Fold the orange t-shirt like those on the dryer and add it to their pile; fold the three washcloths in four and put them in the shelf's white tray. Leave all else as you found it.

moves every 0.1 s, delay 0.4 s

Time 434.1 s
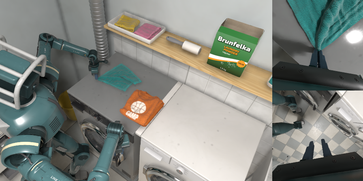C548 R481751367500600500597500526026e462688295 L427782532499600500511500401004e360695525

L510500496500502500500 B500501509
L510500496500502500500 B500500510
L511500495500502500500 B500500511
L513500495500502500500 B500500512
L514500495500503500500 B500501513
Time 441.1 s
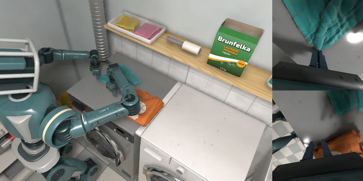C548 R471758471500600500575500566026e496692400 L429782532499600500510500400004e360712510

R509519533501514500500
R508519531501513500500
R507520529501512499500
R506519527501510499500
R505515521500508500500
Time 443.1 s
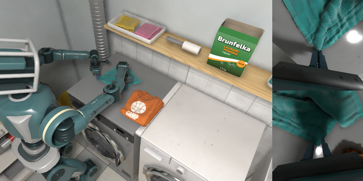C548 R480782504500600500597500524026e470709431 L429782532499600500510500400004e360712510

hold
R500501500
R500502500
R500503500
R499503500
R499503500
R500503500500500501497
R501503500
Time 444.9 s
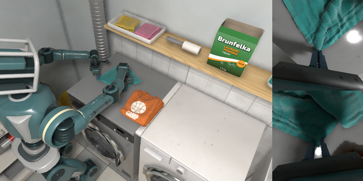C548 R480785504500600500597500524019e469711432 L429782532499600500510500400004e360712510

hold
R500503500500500500497
hold
R500503499500500500497
hold
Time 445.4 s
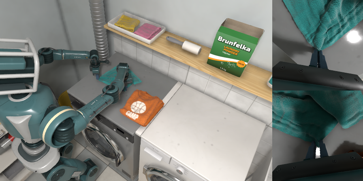C548 R480785504500600500597500524013e469711432 L429782531499600500510500400004e360712510

R500504499499500500497
hold
R500503500
hold
R500504499
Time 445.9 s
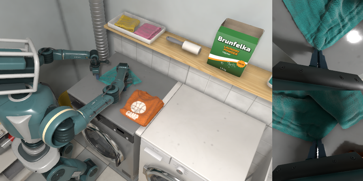C548 R480785504500600501597500524006e470711431 L429782532499600500510500400004e360712510

hold
R500503499
hold
hold
hold
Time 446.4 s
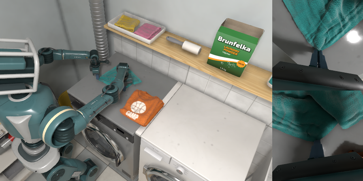C548 R480785504500600500597500524000e469711432 L429782531499600500510500400004e360712510

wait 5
R500497500
R500495500
hold
hold
hold
R500497500500500500532
R500495500
R500494500
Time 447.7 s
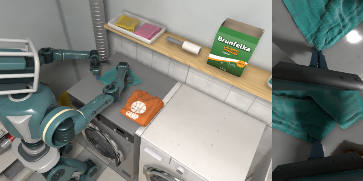C548 R480783504500600500597500524000e469710432 L429782532499600500510500400004e360712510

R499495500
R499495501
R500495501
hold
hold
R500500500
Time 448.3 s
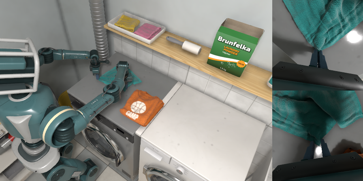C548 R480781504500600500597500524027e470709431 L429782532499600500510500400004e360712510

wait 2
R500501501
R500503502
R499506503500501500500
R499508504
R499507503
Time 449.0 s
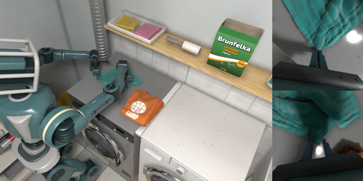C548 R480780504500600500597500524032e470708431 L429782532499600500510500400004e360712510

R499505502
R500502501
hold
hold
R499501500
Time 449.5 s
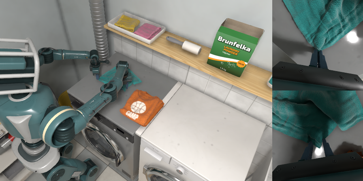C548 R479783506500600500597500524032e466710434 L429782532499600500510500400004e360712510

R500502500
R500503500
R500503500
R500503500
R500503500
R500503500
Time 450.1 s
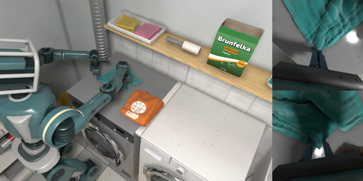C548 R479784506500600500597500523032e465711434 L429782532499600500510500400004e360712510

hold
R500503500
hold
R500504500
hold
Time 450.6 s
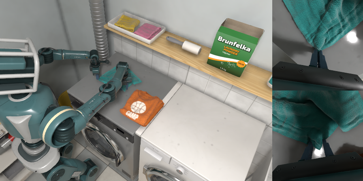C548 R479785506500600500597500524032e464712435 L429782531499600500510500400004e360712510

hold
R500503500500500500497
R500504500
R500504500499500500497
hold
R500504499500500500497
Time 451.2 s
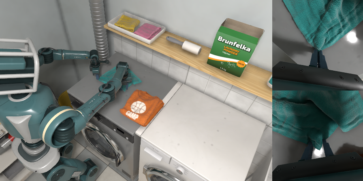C548 R479785506500600500597500524032e464712435 L429782531499600500510500400004e360712510

hold
R500504499500500500497
hold
R501504499499500500497
hold
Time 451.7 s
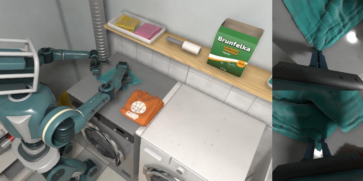C548 R479785506500600500597500524024e463712435 L429782531499600500510500400004e360712510

R500504499500500500497
hold
R500504499499500500497
hold
R500504499499500500497
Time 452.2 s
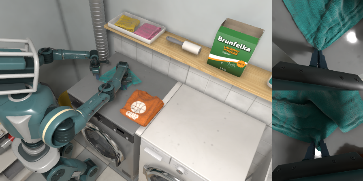C548 R479785506500600500597500524015e463712435 L429782531499600500510500400004e360712510

R500504499500500500500
R500504499500500499497
hold
R501504499
hold
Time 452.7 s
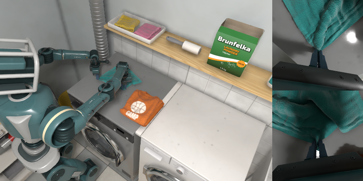C548 R479785506500600500597500524010e463712435 L429782531499600500510500400004e360712510

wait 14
R500499498499500500497 L499497500500501500500
R498493496499499501500 L498492499
R496483493500497501500 L496485498500503499500
R494474491500495500500 L494479495500505499500
R491470489500493500500 L491474493500506500500
